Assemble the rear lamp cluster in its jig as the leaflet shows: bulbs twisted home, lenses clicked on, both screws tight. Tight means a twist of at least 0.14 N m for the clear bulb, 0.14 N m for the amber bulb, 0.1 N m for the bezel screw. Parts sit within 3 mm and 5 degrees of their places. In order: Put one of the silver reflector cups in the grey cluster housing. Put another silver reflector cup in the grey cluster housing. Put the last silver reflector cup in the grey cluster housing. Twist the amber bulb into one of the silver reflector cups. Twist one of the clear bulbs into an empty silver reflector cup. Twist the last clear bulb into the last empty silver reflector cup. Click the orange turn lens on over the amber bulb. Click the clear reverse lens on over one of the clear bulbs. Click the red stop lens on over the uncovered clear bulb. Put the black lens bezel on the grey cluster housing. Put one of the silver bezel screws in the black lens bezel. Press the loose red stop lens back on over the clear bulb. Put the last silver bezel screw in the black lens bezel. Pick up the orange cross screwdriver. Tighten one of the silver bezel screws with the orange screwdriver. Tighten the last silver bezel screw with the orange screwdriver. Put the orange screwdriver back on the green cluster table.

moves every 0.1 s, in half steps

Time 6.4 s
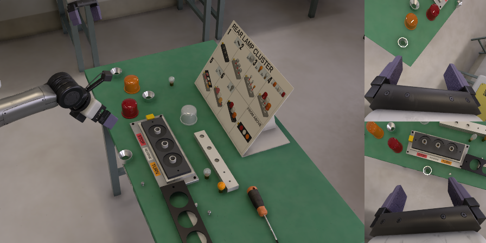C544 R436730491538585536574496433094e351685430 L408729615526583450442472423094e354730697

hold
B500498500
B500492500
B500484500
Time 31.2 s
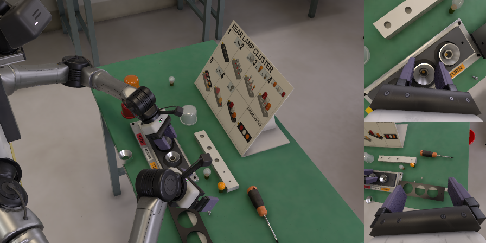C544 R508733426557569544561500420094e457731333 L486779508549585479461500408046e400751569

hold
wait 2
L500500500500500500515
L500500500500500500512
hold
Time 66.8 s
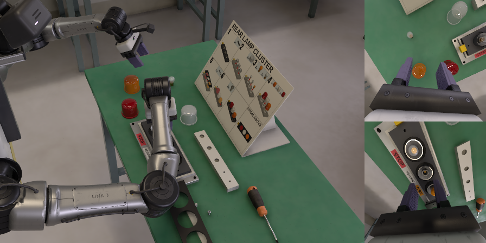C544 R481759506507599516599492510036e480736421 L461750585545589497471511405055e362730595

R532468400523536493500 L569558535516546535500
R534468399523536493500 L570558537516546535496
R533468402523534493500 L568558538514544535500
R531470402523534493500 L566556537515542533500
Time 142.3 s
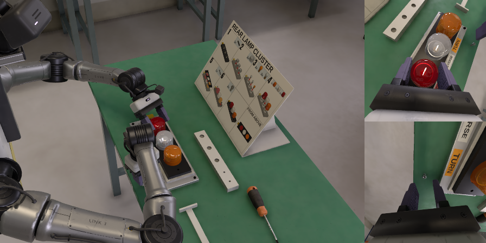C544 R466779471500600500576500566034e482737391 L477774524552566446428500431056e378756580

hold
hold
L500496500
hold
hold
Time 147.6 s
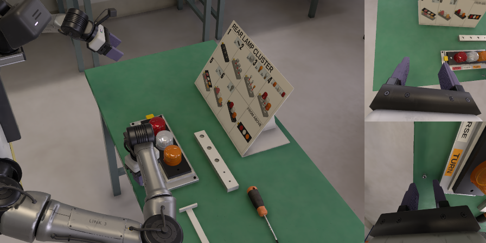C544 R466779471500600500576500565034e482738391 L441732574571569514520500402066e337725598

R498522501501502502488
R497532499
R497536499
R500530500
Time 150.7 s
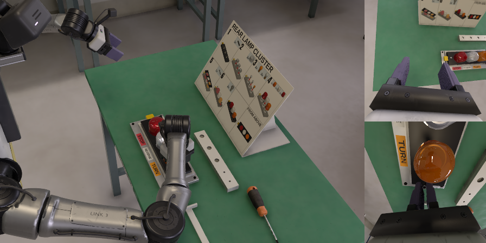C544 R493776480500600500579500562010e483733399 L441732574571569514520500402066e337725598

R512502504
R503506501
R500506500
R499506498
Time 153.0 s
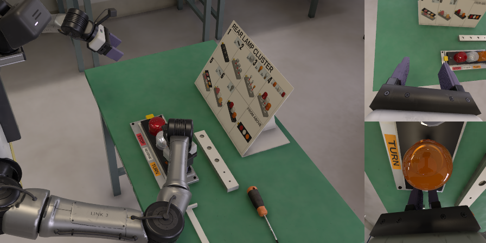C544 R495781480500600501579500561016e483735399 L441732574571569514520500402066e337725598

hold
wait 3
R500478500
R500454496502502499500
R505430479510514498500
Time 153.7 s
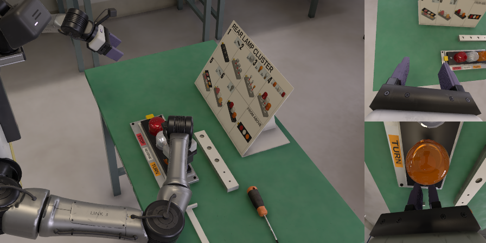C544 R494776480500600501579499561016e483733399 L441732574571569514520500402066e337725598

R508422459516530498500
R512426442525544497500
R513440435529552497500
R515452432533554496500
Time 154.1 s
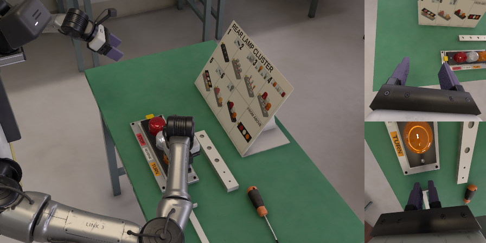C544 R497761469505598517593489535016e483729382 L441732574571569514520500402066e337725598

R515456434533554496500
R516456436533552496500
R517456438531552497500
R516458436531554497500
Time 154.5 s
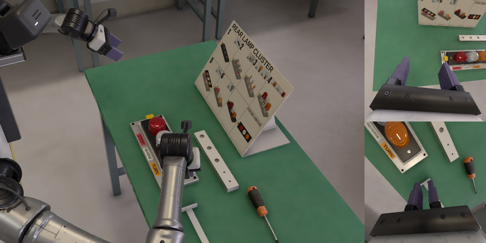C544 R500751455519592535598483493016e477728361 L441732574571569514520500402066e337725598

R516458436531554497500
R517458433533554496500
R519456433533554496500
R518454431533554496500
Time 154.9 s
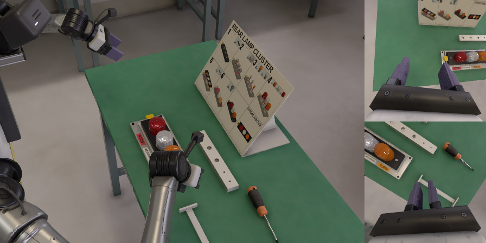C544 R504742441537581545587487452016e467726344 L441732574571569514520500402066e337725598

R518454431531552497500
R515462439526544496500
R512468448520534497500
R508478465515524499500
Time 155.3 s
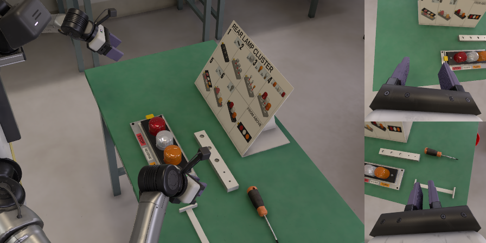C544 R507734428554571545566497425016e458722332 L441732574571569514520500402066e337725598

R505486479508514499500
R503494492504506499500
hold
R502500499
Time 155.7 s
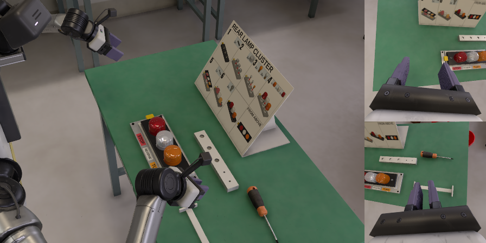C544 R508732426557569544561500421016e456721330 L441732574571569514520500402066e337725598

hold
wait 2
B500496500
B499483500
B499468500
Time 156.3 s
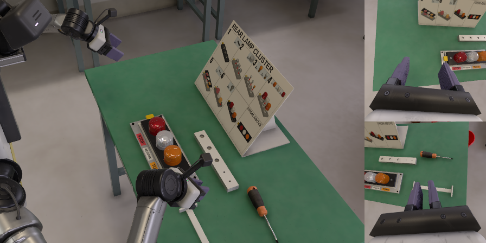C544 R508732424557569545561500421016e457721328 L441731573571569515520501402066e338725596

B499458500
B499458500
B499468500
B500485500
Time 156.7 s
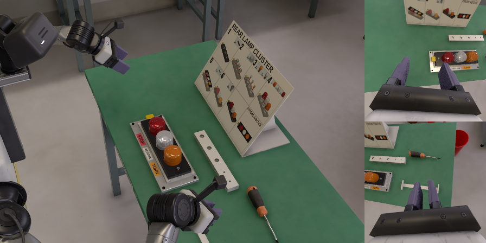C544 R516732407558569544561499421016e463721313 L449732555571569514520500402066e344726580

hold
hold
hold
hold
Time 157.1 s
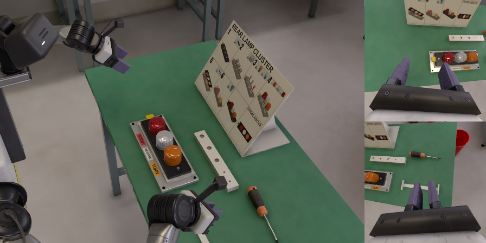C544 R515732408557569544561500421016e463721313 L448731557571569514520500402066e344725580

hold
hold
hold
hold
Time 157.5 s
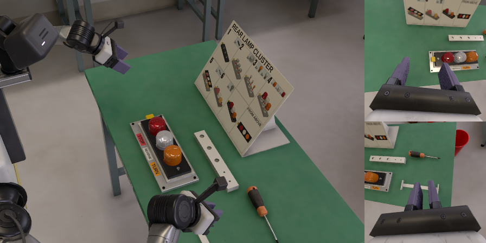C544 R515732408557569544561500421016e463721312 L448732556571569514520500402066e344725580

hold
R513512512498490501504
R529526530496478501511
R547542549494464502500
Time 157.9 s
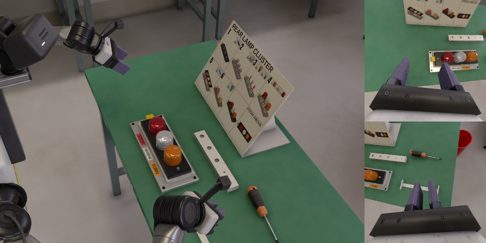C544 R518735410554570547567499426019e465723315 L448732556571569514520500402066e344725580

R558552557493454503514
R562560562493448503500
R563560564492446501508
R562560562492444501500
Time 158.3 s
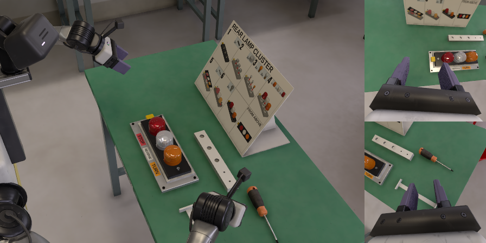C544 R531746423533574559589497454041e475730327 L448732556571569514520500402066e345725580

R562558562491444504507
R564558561491446504500
R563556559492448501507
R558554555492450501500
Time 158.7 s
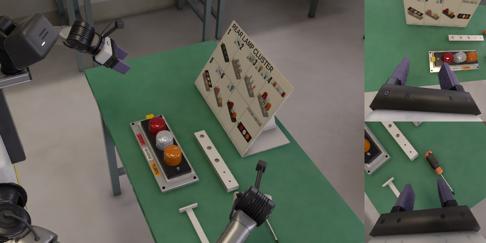C544 R544759436506578562600498493055e485735350 L448732556571569514520500402066e345725580

R554552552492454501503
R548546546492460501500
R540536538494468500500
R530526527496476500500
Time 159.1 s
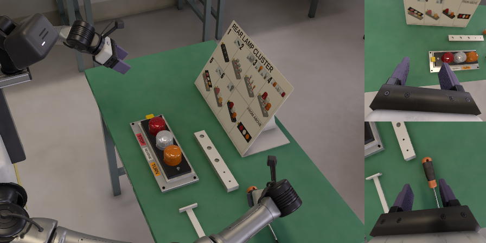C544 R554768445487581557597499523058e491734376 L448732556571569514520500402066e345725580

R519518516496484501500
R511512506
R505508502497498499500
R502506499499500498500
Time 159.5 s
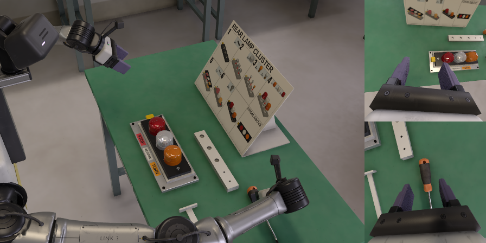C544 R557772448483582555595500530058e491731388 L448732556571569514520500402066e344725580

hold
R500502500
hold
hold
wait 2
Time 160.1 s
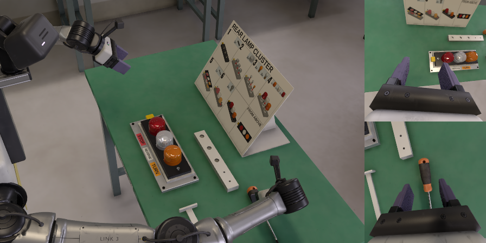C544 R557772448483582555595500530058e491731388 L448732556571569514520500402066e344725580

R500512504500500500497
R497524510500500500490
R494536517
R492544518500500500488
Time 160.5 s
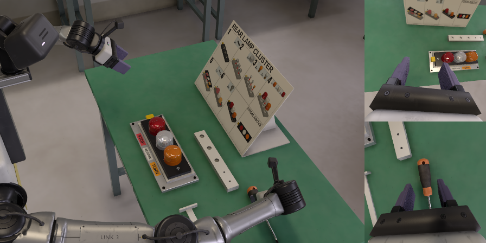C544 R556778450483582555595500530048e490733390 L448732556571569514520500402066e344725580

R495544515
R497540510
R500530504
R501522502
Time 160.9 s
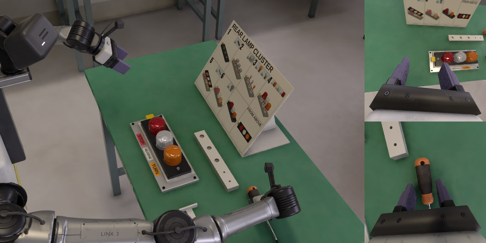C544 R556785452483582555595500530046e489735395 L448732556571569514520500402066e344725580

R502514499
R500510500
R500506500
hold
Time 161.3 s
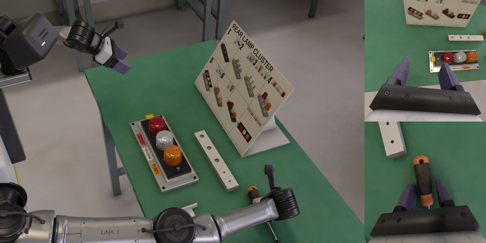C544 R556787452483582555595500530046e489736397 L448732556571569514520500402066e344725580

hold
hold
R500500500500500500466
hold
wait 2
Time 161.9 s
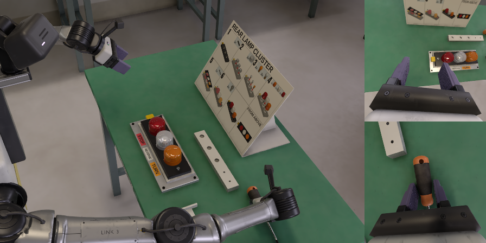C544 R556787452483582555595500530032e489735397 L448732556571569514520500402066e344725580

hold
hold
hold
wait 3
R500478500 L510492481499512498500
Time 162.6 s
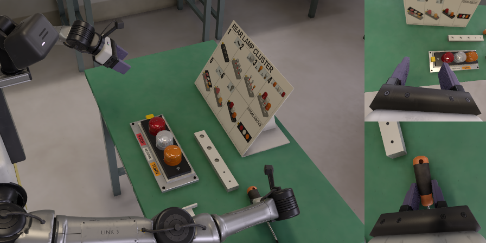C544 R556787452483582555595500530029e489735397 L448732556571569514519500402066e344725580

R498454501 L524482461499526496500
R487426505504500499500 L536472439498542494500
R469412510509500501500 L545466423496556495497
R445416519513500501500 L546464418496560495500
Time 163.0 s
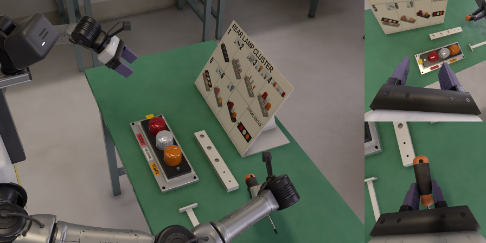C544 R551771454483580558596499530029e490735385 L456725542573567488485498401066e353728580

R425426527518498502500 L546464418495562493500
R412436532522498502500 L542462420495562493500
R409440531525498503500 L542462420497560493500
R412442532525496503500 L542464420497560493500
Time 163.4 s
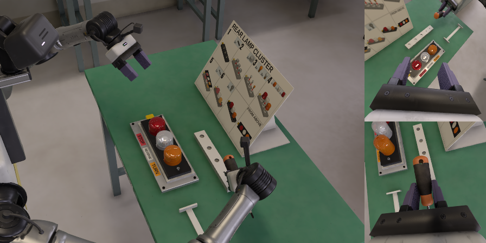C544 R533758460482570569595495530029e489739369 L465717525564563455444498417063e371731577

R412442532524496501500 L540464420495560493500
R410444533522498502500 L539464418495560493500
R410442533522498502500 L539468418495558493497
R412442532524498501500 L539482418497548493500
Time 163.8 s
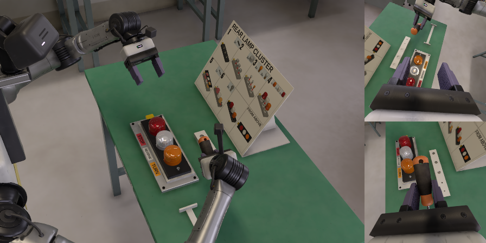C544 R514746467480558579595491530029e486742362 L474710508541559430414499448063e392732569

R412442532524498501500 L537498424498536494500
R410444533524498501500 L532518432499522498500
R412444532522496502500 L525530441
R426452526518498502500 L519530454
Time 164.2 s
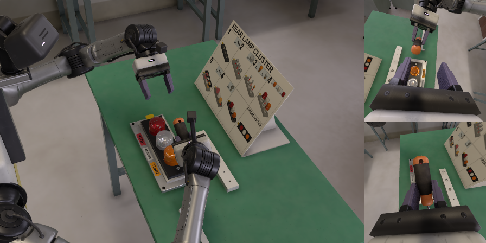C544 R496734473478544587594487530029e485744360 L480714494532558425408500460060e405733561

R445464519515498501500 L513524467
R465476514511498500500 L510516481
R478486509 L506510487
R489492504503500501500
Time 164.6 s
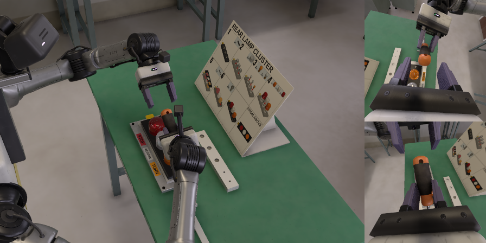C544 R489730475478539589594485530029e485745361 L482718490533558425408500460060e407735559

R494496502 L501502497
hold
hold
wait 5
L502506495499502498495
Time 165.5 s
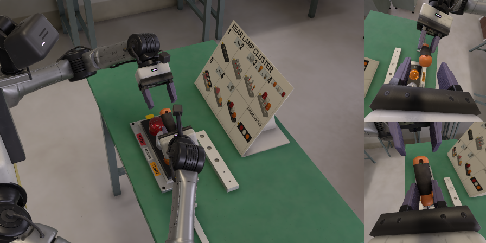C544 R488729476478538590594485530029e485745361 L482718490533558425408500460060e408736559

L504512488499502498489
L507520480
L509524473500500500487
L512526470
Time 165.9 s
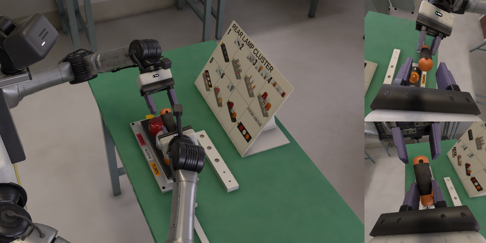C544 R488729476478538590594485530029e485745361 L483721486532557425408500461050e409738557

L513522472
L512518476
L509514479
L505510485
